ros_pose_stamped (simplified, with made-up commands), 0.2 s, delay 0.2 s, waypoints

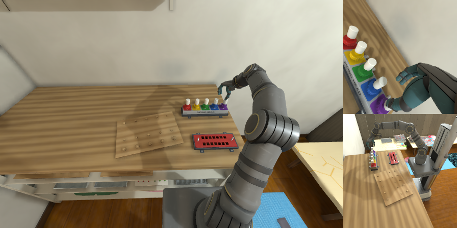R 595 -156 136, 0 0 -100, 96 29 0, 42, tips 12 13 104, 20 67 105, 6 68 105. Base. Camera 21 156 583, 70 -2 -72, -3 -100 0
pose: {position: {x: 0.5951, y: -0.1560, z: 0.1364}, orientation: {x: 0.596, y: 0.803, z: 0.000, w: 0.001}}
gripper: {position: 0.0419}
thumb: {thumb_x: 0.0123, thumb_y: 0.0127, thumb_z: 0.1044}
index: {index_x: 0.0202, index_y: 0.0669, index_z: 0.1052}
middle: {middle_x: 0.0057, middle_y: 0.0675, middle_z: 0.1051}
base: {forward: 0.0000, left: 0.0000, turn_left: 0.000}

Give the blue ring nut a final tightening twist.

pose: {position: {x: 0.5957, y: -0.1253, z: 0.1285}, orientation: {x: 0.587, y: 0.810, z: 0.000, w: 0.000}}
gripper: {position: 0.0432}
thumb: {thumb_x: 0.0124, thumb_y: 0.0117, thumb_z: 0.1044}
index: {index_x: 0.0203, index_y: 0.0673, index_z: 0.1052}
middle: {middle_x: 0.0056, middle_y: 0.0676, middle_z: 0.1048}
base: {forward: 0.0001, left: -0.0002, turn_left: -0.001}
